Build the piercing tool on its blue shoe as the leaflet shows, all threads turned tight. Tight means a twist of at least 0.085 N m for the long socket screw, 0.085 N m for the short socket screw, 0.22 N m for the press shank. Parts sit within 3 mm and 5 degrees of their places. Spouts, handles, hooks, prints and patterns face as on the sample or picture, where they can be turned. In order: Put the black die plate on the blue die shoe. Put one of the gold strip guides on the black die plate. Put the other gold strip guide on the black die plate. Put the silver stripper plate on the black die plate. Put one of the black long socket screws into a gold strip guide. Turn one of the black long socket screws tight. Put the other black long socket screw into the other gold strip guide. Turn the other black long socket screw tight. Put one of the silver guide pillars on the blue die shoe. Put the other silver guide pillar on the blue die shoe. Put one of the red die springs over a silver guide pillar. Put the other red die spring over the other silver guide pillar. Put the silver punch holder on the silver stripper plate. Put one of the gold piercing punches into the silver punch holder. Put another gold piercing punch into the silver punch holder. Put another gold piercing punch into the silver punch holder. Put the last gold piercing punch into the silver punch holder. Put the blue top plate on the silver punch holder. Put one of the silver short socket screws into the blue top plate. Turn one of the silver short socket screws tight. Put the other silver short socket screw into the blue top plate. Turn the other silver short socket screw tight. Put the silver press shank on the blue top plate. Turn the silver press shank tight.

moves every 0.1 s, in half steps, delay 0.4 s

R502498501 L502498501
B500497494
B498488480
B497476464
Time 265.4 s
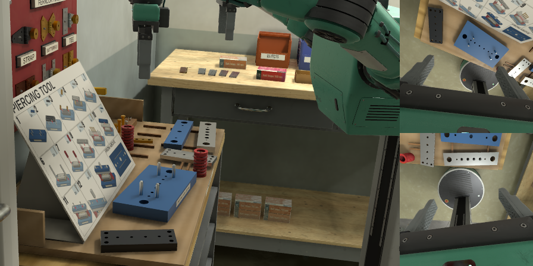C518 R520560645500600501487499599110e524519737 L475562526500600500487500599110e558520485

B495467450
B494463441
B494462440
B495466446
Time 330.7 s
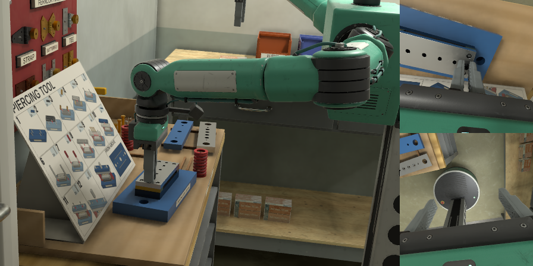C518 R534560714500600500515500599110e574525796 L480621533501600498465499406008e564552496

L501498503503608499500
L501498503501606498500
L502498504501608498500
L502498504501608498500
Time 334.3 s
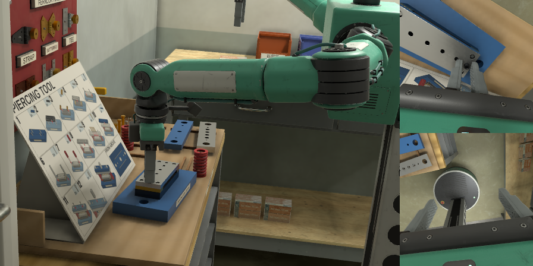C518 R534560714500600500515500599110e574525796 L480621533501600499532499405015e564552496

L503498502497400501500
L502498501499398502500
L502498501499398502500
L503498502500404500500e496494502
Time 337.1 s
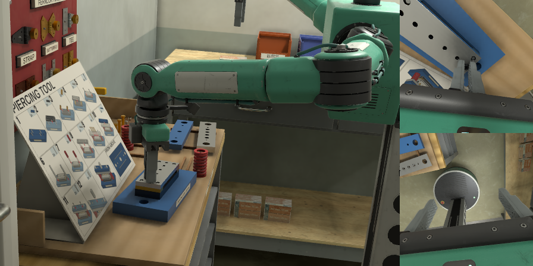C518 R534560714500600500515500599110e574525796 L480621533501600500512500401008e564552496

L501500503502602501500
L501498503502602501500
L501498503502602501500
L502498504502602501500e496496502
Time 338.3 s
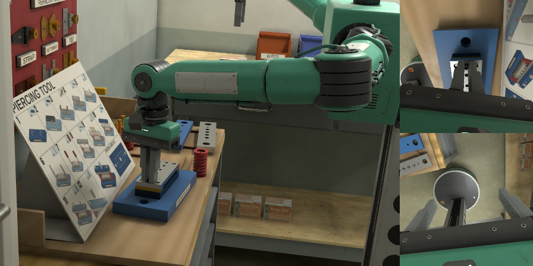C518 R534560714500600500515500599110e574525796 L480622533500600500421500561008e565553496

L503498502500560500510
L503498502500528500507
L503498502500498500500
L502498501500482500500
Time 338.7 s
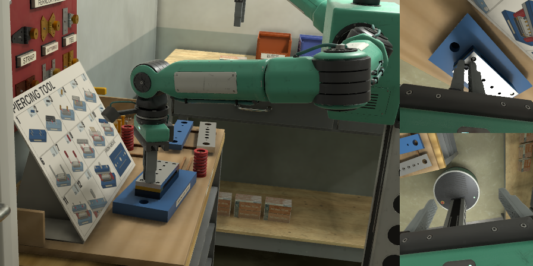C518 R534560714500600500515500599110e574525796 L480622533500600500480500598008e564552496

L502498501500472500500
L502498501500458500500
L503498502500442500500
L503496502500422500500e496496502
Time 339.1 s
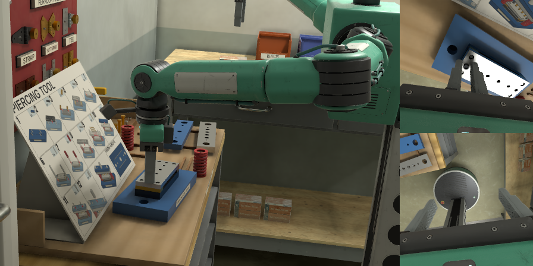C518 R534560714500600500515500599110e574525796 L480622533501600500486500599015e564553496

L502496501500406500500
L502496501500400500500
L502498501500400500500
L502498501499400502500e499494502
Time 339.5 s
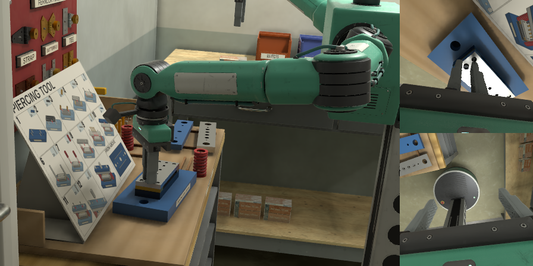C518 R534560714500600500515500599110e574525796 L480622533501600500445500583015e564553496

L502498501499398502500
L503496502500400500500
L504498501500400500500
L502498501500400500500
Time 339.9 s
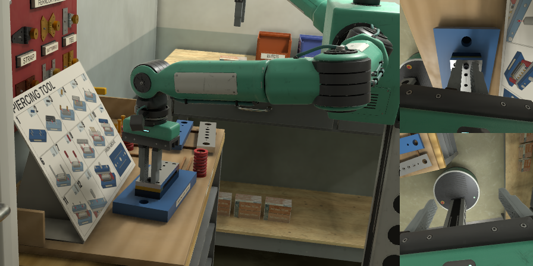C518 R534560714500600500515500599110e574525796 L480622533500600500402500522015e565552496

L502498501500400500500e492492504
L502496501500398500500
L502496501500398500500
L504498501500400500500
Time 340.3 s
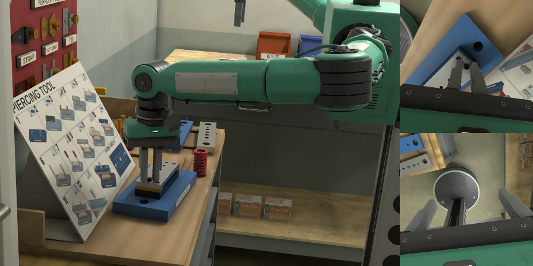C518 R534560714500600500515500599110e574525796 L480622533500600500415500448015e565553496

L502498501500400500500
L502498501498400499500
L503496502498400499500e492490504
L503496502499398502500
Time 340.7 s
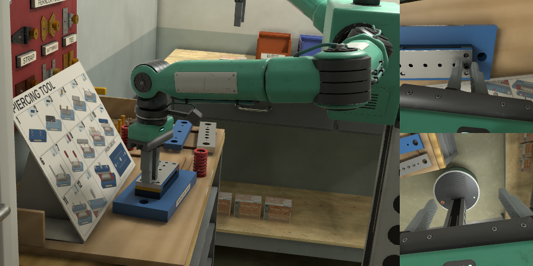C518 R534560714500600500515500599110e574525796 L480622533500600500475500403015e565552496

L502496501499398502500
L503498499500400500500
L502498501500400500500
L502498501500400500500
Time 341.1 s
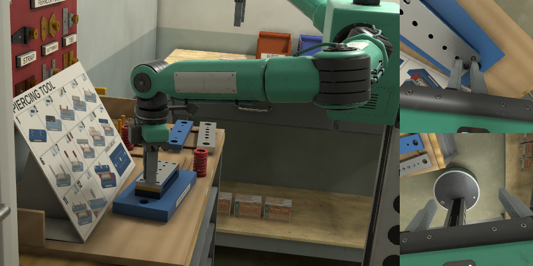C518 R534560714500600500515500599110e574525796 L480622533500600500550500413015e565552496

L502498501500400500500
L503496502500400500500e492494504
L503496502500402500500
L502496501500418500500
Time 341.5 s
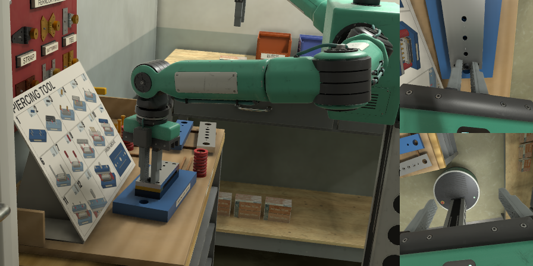C518 R534560714500600500515500599110e574525796 L480622533500600500596500472015e565552496

L502498501500440500500
L502498501500468500500
hold
hold
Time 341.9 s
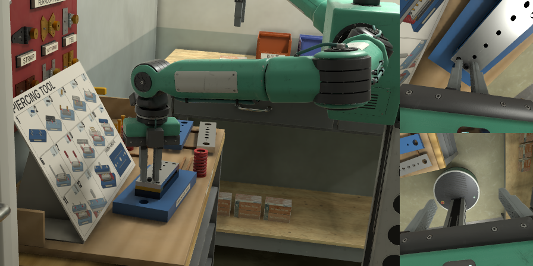C518 R534560714500600500515500599110e574525796 L480622533500600500591499542015e565552496

L503498502500510500485
L503498502500522500500
L503496502500540500500
L503496502500558500500
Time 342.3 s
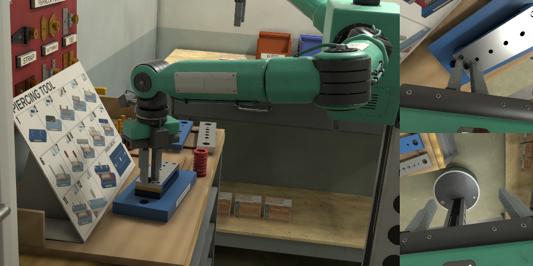C518 R534560714500600500515500599110e574525796 L480622533501600500584499554015e564552496

L503498502500578500500e496494502
L503498502500594500500
L503498502500602500500
L503496502500602500500
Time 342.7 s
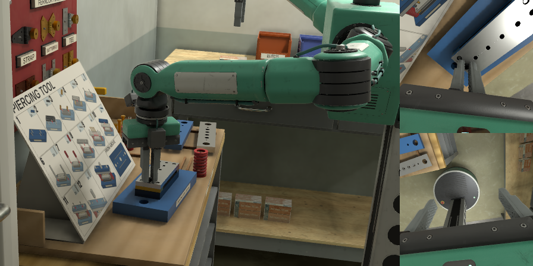C518 R534560714500600500515500599110e574525796 L480622533501600500596499527008e565553496

L503498502502602501500
L503498502502602501500e499494502
L503496502500602500500
L503496502500602500500
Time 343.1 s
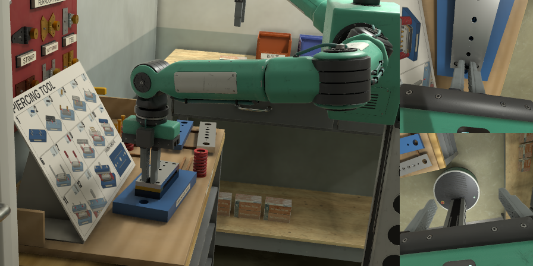C518 R534560714500600500515500599110e574525796 L480622533501600500589499454008e564552496

L503496502500602500500
L503496502500602500500
L503498502502602501500
L503498502502602501500e496496502
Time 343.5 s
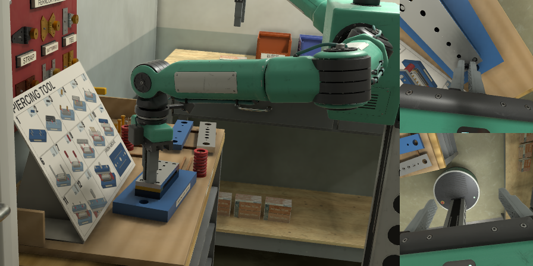C518 R534560714500600500515500599110e574525796 L480622533501600500531500405008e564552496

L503498502500602500500
L503496502500602500500
L503496502500602500500
L503498502500602500500e492494504
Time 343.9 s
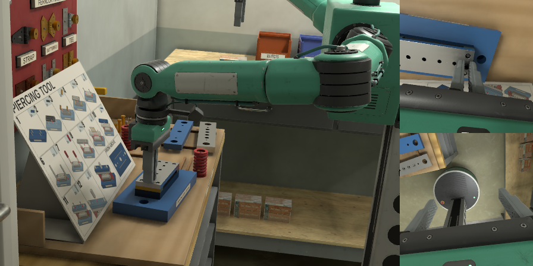C518 R534560714500600500515500599110e574525796 L480622533500600500456500410008e565552496

L503498502500602500500
L503498502500602500500
L503498502500602500500
L503498502500602500500
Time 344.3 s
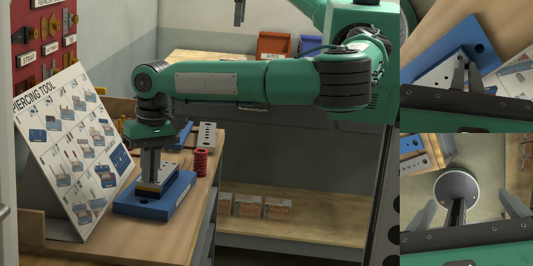C518 R534560714500600500515500599110e574525796 L480622533500600500405500468008e565552496

L503498502500602500500
L503498502500602500500e492494504
L503498502500602500500
L503496502500598500500
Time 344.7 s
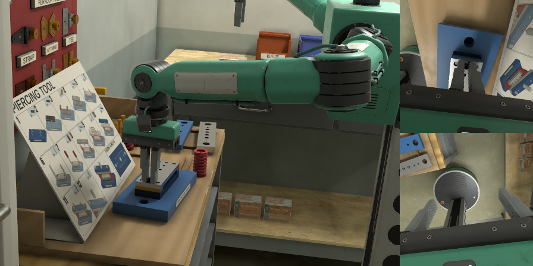C518 R534560714500600500515500599110e574525796 L480622533500600500410500544008e565553496

L503498502501582498500
L503498502501558498510
L503498502500526500506
L503496502500498500500
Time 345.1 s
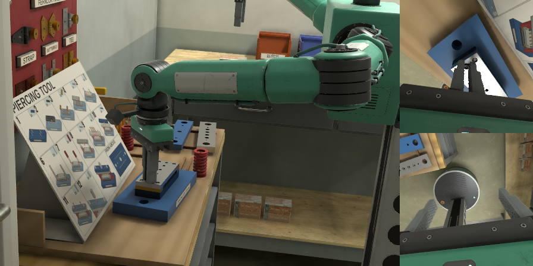C518 R534560714500600500515500599110e574525796 L480622533500600500467500594008e565552496

L502496501500482500500
L502498501500472500500
L502498501500458500500
L502498501500442500500e496494502
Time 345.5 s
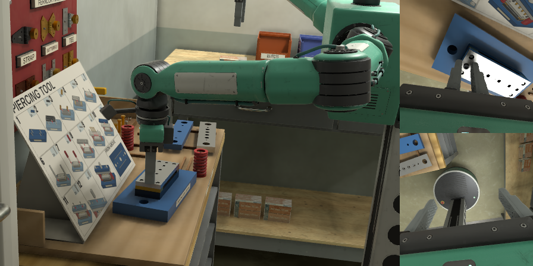C518 R534560714500600500515500599110e574525796 L480622533501600500490500599014e564553496

L502498501500422500500
L502496501500406500500
L502496501500400500500
L502496501499400502500
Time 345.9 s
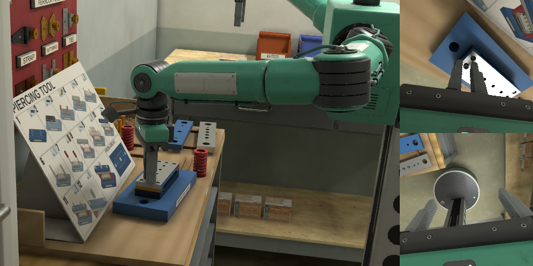C518 R534560714500600500515500599110e574525796 L480622533501600500459500591014e564552496

L503498502500400500500e499494502
L503498502500400500500
L502496501500398500500
L503498499498398499500
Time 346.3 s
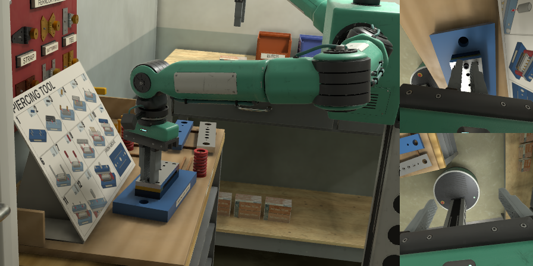C518 R534560714500600500515500599110e574525796 L480622533500600500408500540014e565553496

L503498499498400499500
L502496501500400500500e496494502
L502496501499400502500
L502496501499398502500
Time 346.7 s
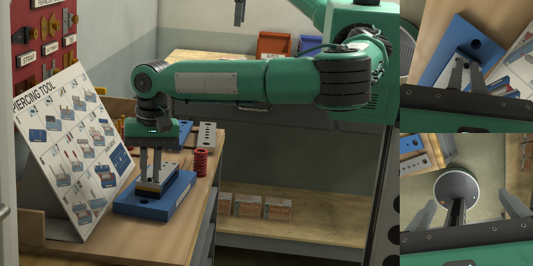C518 R534560714500600500515500599110e574525796 L480622533501600500407501464014e564553496

L503498502500398500500
L503498502500400500500
L502498501500400500500e492494504
L502498501500398500500
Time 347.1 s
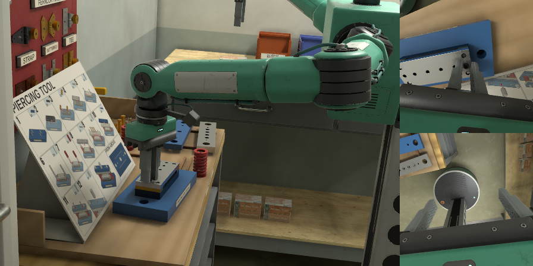C518 R534560714500600500515500599110e574525796 L480622533500600500458500409014e565552496

L502496501500400500500
L503498502498400499500
L503498502498400499500
L502496501500400500500e496496502
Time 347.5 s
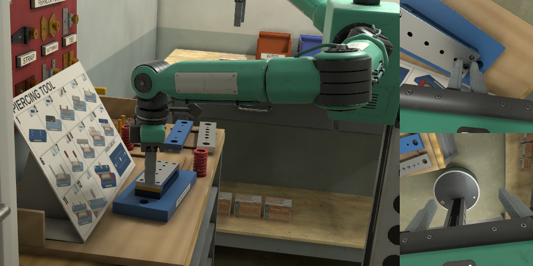C518 R534560714500600500515500599110e574525796 L480622533500600501533501406014e565552496

L502496501500400500500
L502496501500400500500
L503498502500400500500
L502498501498402499500e496494502
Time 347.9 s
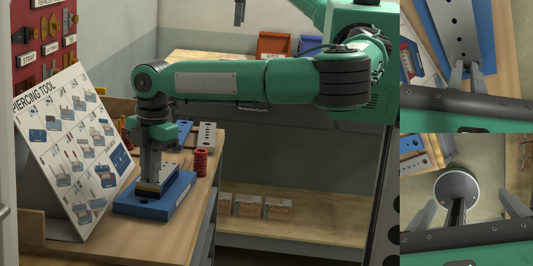C518 R534560714500600500515500599110e574525796 L480622533501600500589500455014e565552496

L502498501498418499500
L502496501500440500500
L504498501500468500500
L504498501500490500500
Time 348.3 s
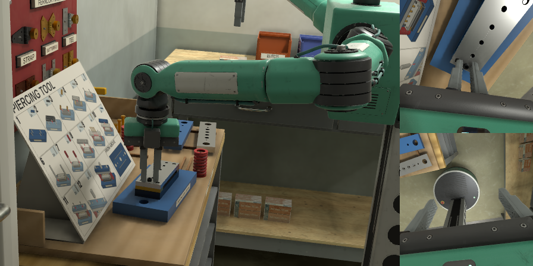C518 R534560714500600500515500599110e574525796 L480622533501600500596499529014e564552496

L502498501
hold
hold
hold
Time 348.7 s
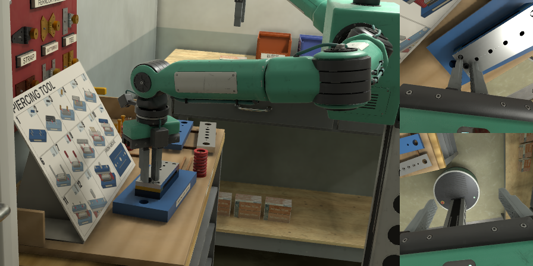C518 R534560714500600500515500599110e574525796 L480622533501600500584499555014e565552496

L503496502499510502486
L502496501499522502500
L503496502500540500500
L503496502500558500500
L502496501500578500500e496494502
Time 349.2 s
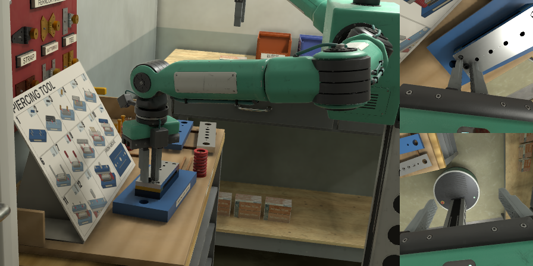C518 R534560714500600500515500599110e574525796 L480622533501600500584499554014e564552496

L502496501500594500500
L502496501500602500500
L502498501502602501500
L503498502502602501500
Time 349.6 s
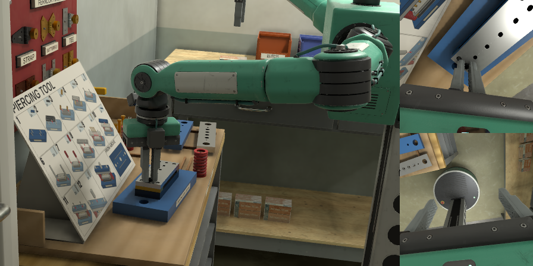C518 R534560714500600500515500599110e574525796 L480622533500600500598500520008e565552496

L503498502500602500500e492494504
L503498502500602500500
L502496501500602500500
L502498501500602500500
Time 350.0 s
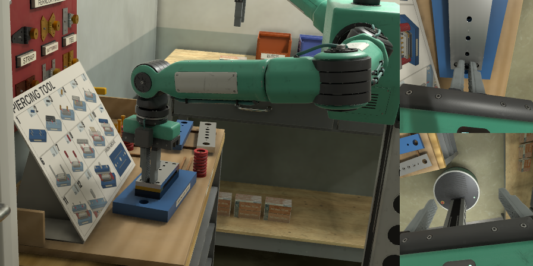C518 R534560714500600500515500599110e574525796 L480622533500600500584500446008e565553496

L503498502502602501500
L503496502502602501500e499494502
L503496502500602500500
L503496502500602500500
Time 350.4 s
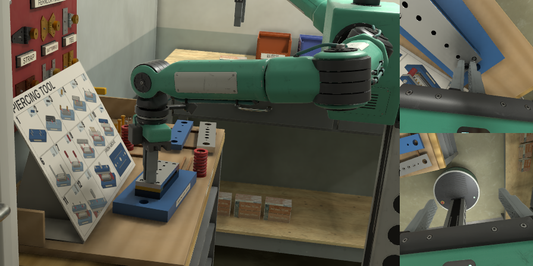C518 R534560714500600500515500599110e574525796 L480622533501600500522500403008e564552496

L503498502500602500500
L503498502501602498500
L503498502503602499500
L503498502502602501500e496496502
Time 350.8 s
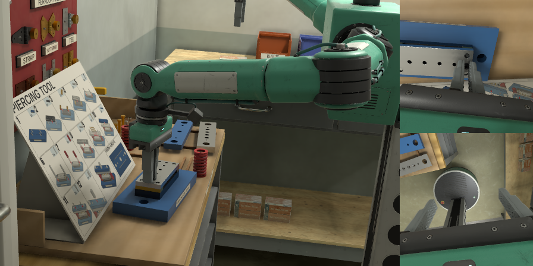C518 R534560714500600500515500599110e574525796 L480622533501600500447500415008e565552496

L503496502500602500500
L503496502500602500500
L503498502500602500500
L503496502500602500500
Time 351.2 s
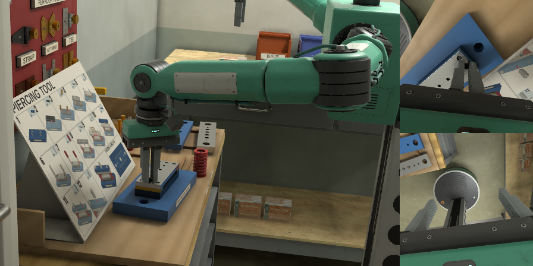C518 R534560714500600500515500599110e574525796 L480622533501600501403501477008e565552496

L503496502500602500500e492494504
L503496502500602500500
L503496502500598500500
L503496502501582498500
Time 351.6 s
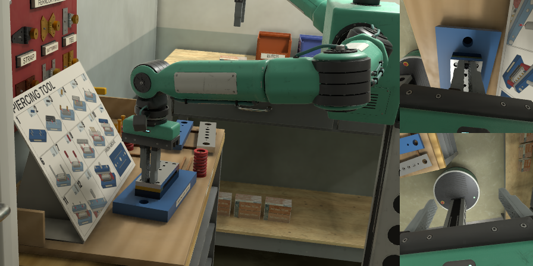C518 R534560714500600500515500599110e574525796 L480622533501600500415501552008e564553496

L503496502501560498510
L503496502502528501506
L502498501500498500500
L502498501500482500500
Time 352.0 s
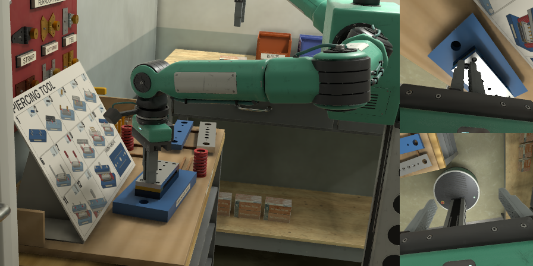C518 R534560714500600500515500599110e574525796 L480622533501600500473501596008e564553496

L502498501500472500500
L503498499500458500500
L502498501500440500500e492492504
L502496501500422500500
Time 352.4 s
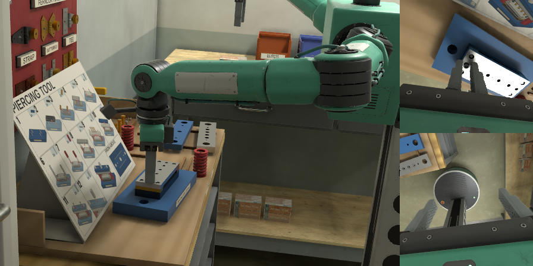C518 R534560714500600500515500599110e574525796 L480622533501600500488500599014e564553496

L502496501500408500500
L504498501498400499500
L502498501498400499500
L502498501500400500500
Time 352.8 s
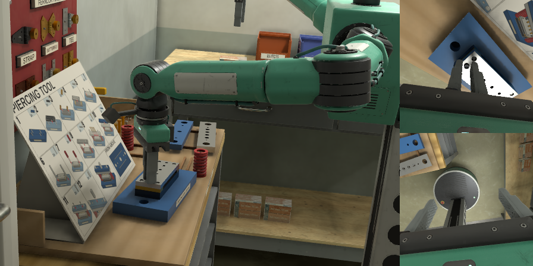C518 R534560714500600500515500599110e574525796 L480622533501600501452500588014e564552496

L503496502499400502500e499494502
L503496502497400501500
L501496503500400500500
L502498501500398500500
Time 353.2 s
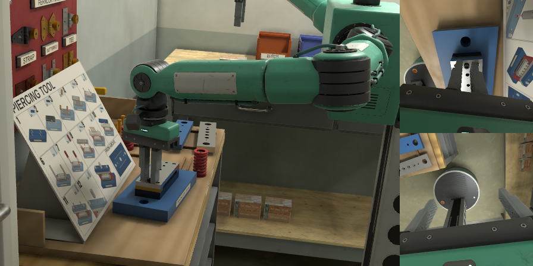C518 R534560714500600500515500599110e574525796 L480622533501600501405501531014e564553496

L503498499500398500500
L502498501500400500500e496494502
L502498501500400500500
L502496501498400499500
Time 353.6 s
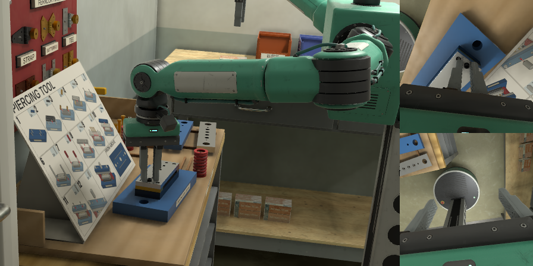C518 R534560714500600500515500599110e574525796 L480622533501600501410501456014e564552496

L503498502498400499500
L503496502499400502500
L502496501500400500500
L502498501500398500500e495490504
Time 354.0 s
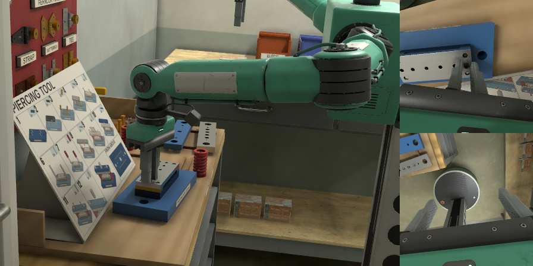C518 R534560714500600500515500599110e574525796 L480622533501600501467501406014e564552496

L502498501498400499500
L502496501498400499500
L504498501498400499500
L504498501500400500500
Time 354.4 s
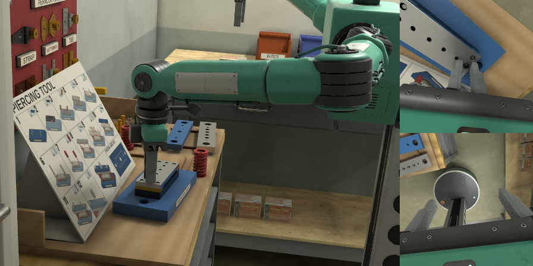C518 R534560714500600500515500599110e574525796 L480622533501600501542501409014e565552496

L502498501500400500500
L502496501500400500500
L502496501498402499500e492490504
L503498502498418499500
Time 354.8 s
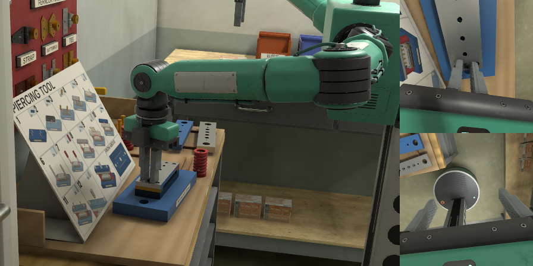C518 R534560714500600500515500599110e574525796 L480622533501600500593499464014e565552496

L501496503499440502500
L502498501500468500500
hold
hold
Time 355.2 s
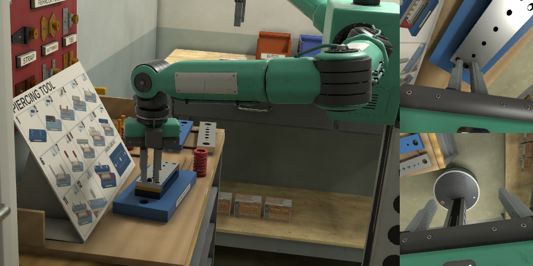C518 R534560714500600500515500599110e574525796 L480621533501600500593499536014e564551496

L503498502500510500486
L503498502500522500500
L504498501500540500500
L504498501499558502500
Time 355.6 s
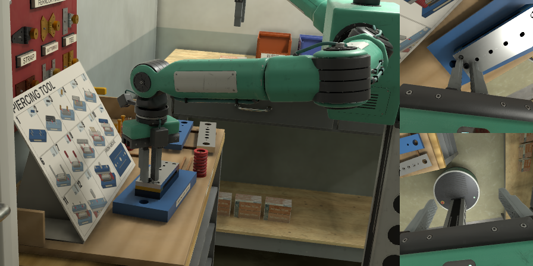C518 R534560714500600500515500599110e574525796 L480622533501600500584499555014e564552496

L503498502500578500500
L502498501500594500500
L502498501502602501500
L502498501502604501500e499492502
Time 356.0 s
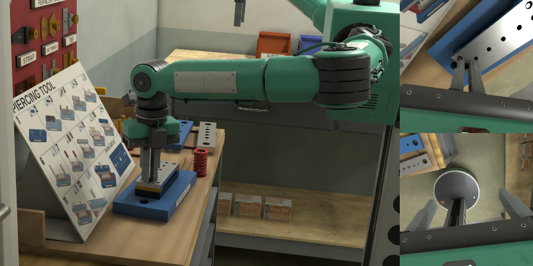C518 R534560714500600500515500599110e574525796 L480621533501600500594499534008e564552496

L502498501502602501500
L502498501500602500500
L502498501500602500500
L502498501502602501500
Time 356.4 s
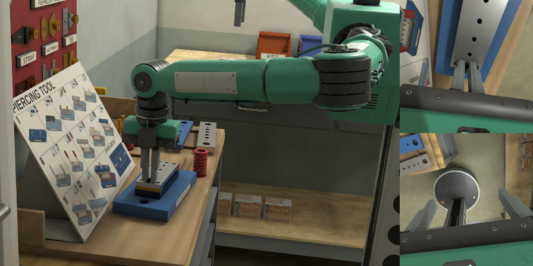C518 R534560714500600500515500599110e574525796 L480622533501600500593500464007e564552496

L502498501502600501500
L502498501502602501500
L502498501502602501500e499494502
L502498501502602501500
